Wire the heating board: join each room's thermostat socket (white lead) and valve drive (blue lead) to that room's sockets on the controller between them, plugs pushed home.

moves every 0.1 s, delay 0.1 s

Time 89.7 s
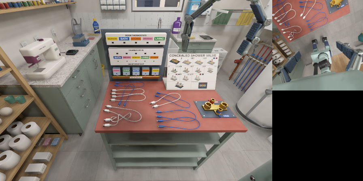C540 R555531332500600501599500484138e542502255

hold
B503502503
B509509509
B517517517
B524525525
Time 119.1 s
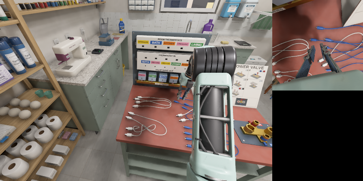C540 R576638400499600503599502485024e548535322

R467506504497504499500
R483517502498502499500
R494516501
R498508501
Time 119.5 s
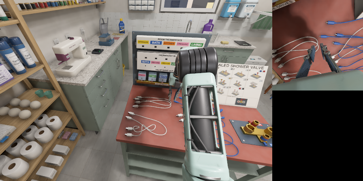C540 R566643402501600500598499481024e542538324

hold
hold
R502513500501504501493
R503526500500508501500
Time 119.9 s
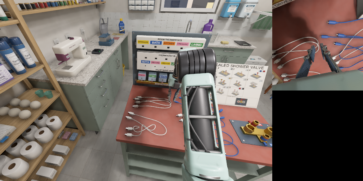C540 R566645402500600501598500479021e542539325

R502526500500506501500
R500517501
R500508499
hold
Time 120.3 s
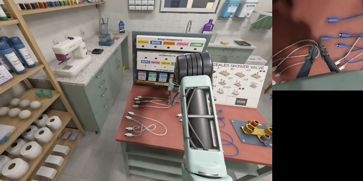C540 R567653402499600501596501473017e543542327

hold
R500501500499500499484
hold
R500502500500500500500
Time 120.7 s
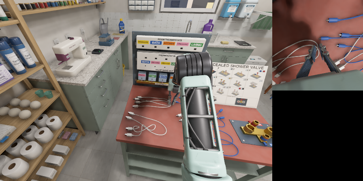C540 R566653402500600500596500473010e543542327

hold
hold
hold
hold
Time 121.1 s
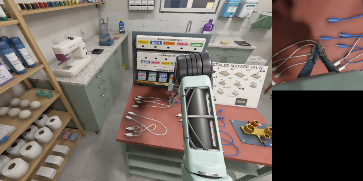C540 R567653402499600501596501473003e543542327

hold
R500495497500503500500
R499490493500506500500
R497490488501507501500
R495493483500508501500
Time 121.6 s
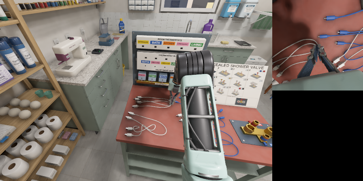C540 R566650399499600501594501467003e542538324

R494495477500509500500
R493496473500509500500
R492495471499510500500
R492496470499511500500
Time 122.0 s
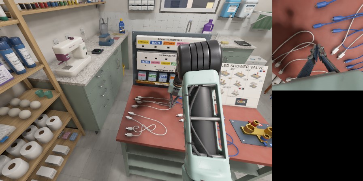C540 R563648388499600502588502453003e539530317

R492497469500511500500
R493497467500511500500
R493498464499512500500
R494499463499512500500
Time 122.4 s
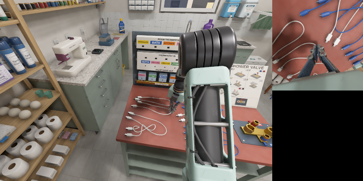C540 R560647373500600502579502439003e535521308

R496500464499512501500
R496500465499513501500
R496500466499513500500
R495500466499511500500
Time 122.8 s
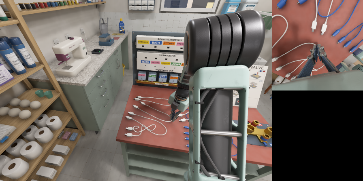C540 R558647357499600502566502425003e534515298

R497500467499511500500e495490481
R498500468499511500500
R499501470499510500500
R499503472500510500500
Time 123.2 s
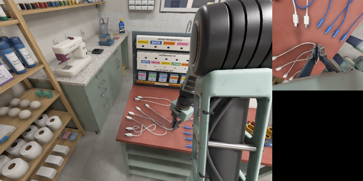C540 R557647343500600502552502415003e533510290

R499507476500509500500
R499510481499508500500
R499513485499507500500
R500512489500506500500
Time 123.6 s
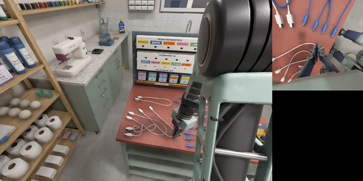C540 R557652333500600501540501408003e533509287

R500507493500504500500
hold
hold
hold
R500500501500500500520
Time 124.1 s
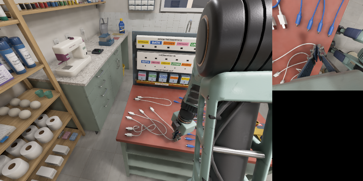C540 R557653332500600501538501407003e533509288

hold
R500500500
hold
hold
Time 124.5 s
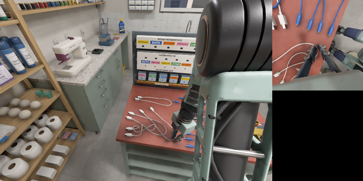C540 R557653332500600502538501407022e533509288

hold
R500494501
R500482504
R502478516500496500500
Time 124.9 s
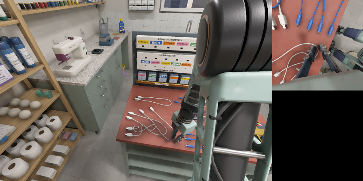C540 R557649333500600502538502407023e533508285

R505485535500491500500
R507493549500486500500
R507495554500482500500
R507494554500479500500
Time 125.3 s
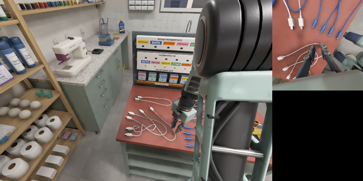C540 R559645349500600501552501415023e533512294

R508494553500478500500
R508495554500477500500
R508495553501477500500
R509496553501479499500
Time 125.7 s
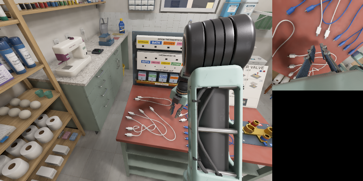C540 R562642372499600500578501437023e536521308

R509496553501480499500e507527531
R507497549501483500500e507528529
R506497543501487500500
R505500533501492500500
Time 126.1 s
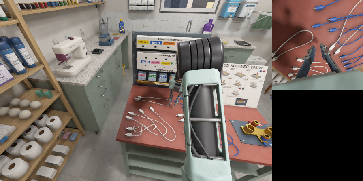C540 R565641394500600499592500461023e540534321

R503506523501495500500
R502508513
R500504505
hold
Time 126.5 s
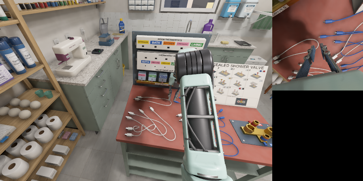C540 R567643403500600500595500467023e542540325

hold
hold
R502514500500500500493
R503527500500500499500
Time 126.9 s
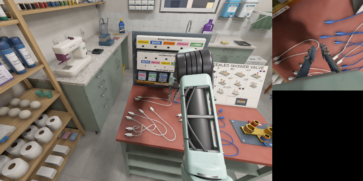C540 R567643403500600501595501467023e542540326

R503527500
R501517500
R500508499
hold
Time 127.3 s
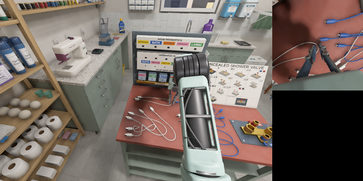C540 R567653403500600500594500467016e542544328

R500500500
hold
R501500501500500500484
hold
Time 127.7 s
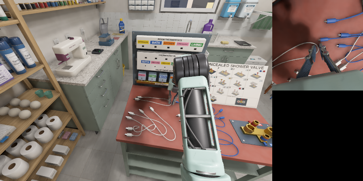C540 R567653403500600500594500467016e542544328

R500500500
hold
hold
hold
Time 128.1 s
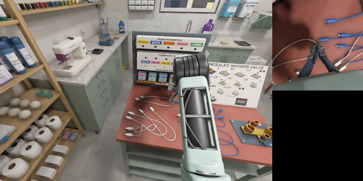C540 R567653403500600500594500467003e542544328

hold
hold
R502494497500502500500
R504488494500505500500
R507486490500507500500
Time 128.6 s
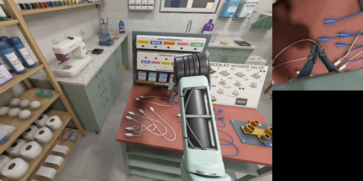C540 R568651402500600501593500464003e542542327

R509488485500507500500
R512488481500508500500
R514488479500509500500
R516488477499509500500
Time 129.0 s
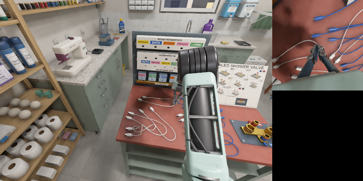C540 R573645394501600501588500453003e543535322

R515488475499509500500
R512490471500510500500
R507493468500511500500
R502497466499511500500
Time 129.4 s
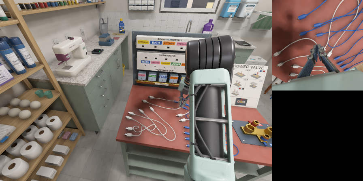C540 R578641382501600501580500440003e543526314

R500499465499511500500
R499500465499511500500
R499500464499511500500
R497501464499511500500
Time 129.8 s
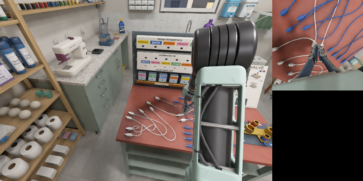C540 R578641366501600501569500427003e541519305

R495502465500512500500
R490504468500511500500
R486506470499511500500
R483508472499510500500
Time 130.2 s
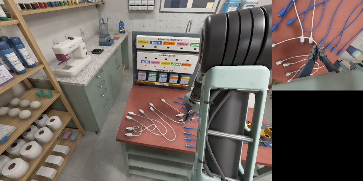C540 R573643350501600501553500415003e539513296

R482508474499510500500
R483508476499509500500
R484509478500509501500
R487511481500508501500
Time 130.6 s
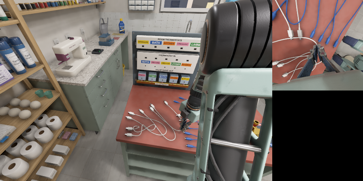C540 R567646341501600500542500409003e536510290

R490513485500507500500e493501501
R491515489500506500500
R493515490500506500500
R497509494
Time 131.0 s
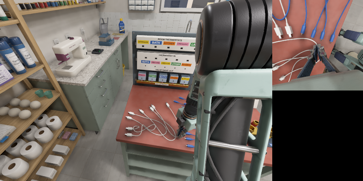C540 R563653335501600500533500406003e534511292

hold
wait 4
R499500500
hold
hold
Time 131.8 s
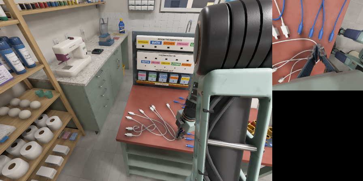C540 R563653334501600500532500405003e534511292

hold
R500501500500500500520
hold
hold
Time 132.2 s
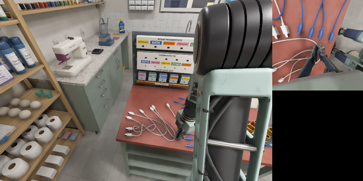C540 R563653334501600500532500405021e534511292

hold
hold
hold
R500493502
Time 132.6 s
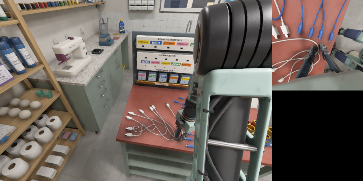C540 R563653334501600501532500405023e534511292

R501481505500499500500
R506478516500492500500
R514486533501482501500
R519494544501473502500
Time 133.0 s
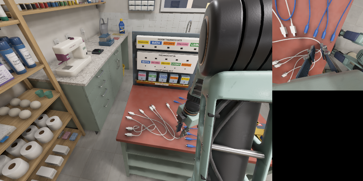C540 R566646342500600501545501411023e536510291

R520496544502468502500
R519495541503465503500
R517495538504464504500
R516496537505464505500
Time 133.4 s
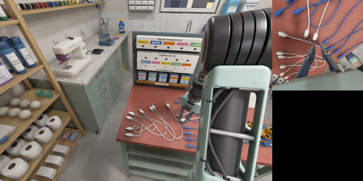C540 R574644361494600503583507444023e544516301

R516495536506464505500
R515495534508464505500
R515495534510464506500
R515495534511465506500
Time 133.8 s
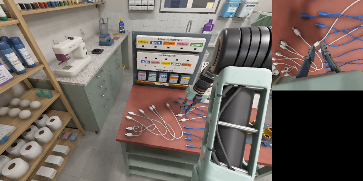C540 R580642376483598507598517497023e557523308

R514496535512465506500
R514497535514466506500
R514498536516468505500
R515498537517470504500
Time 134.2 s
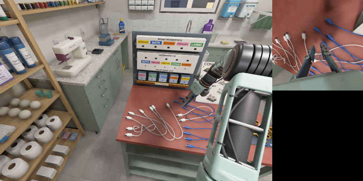C540 R587640392469594514585520549023e572534313

R515498539518471504500
R515499540518474503500
R514500539517479502500
R510503532513485501500
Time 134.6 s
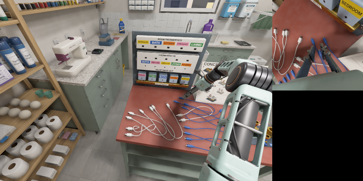C540 R593639409457588523558507581023e584551319

R506508523509491501500
R502509514505496500500
hold
R499501501501500500500
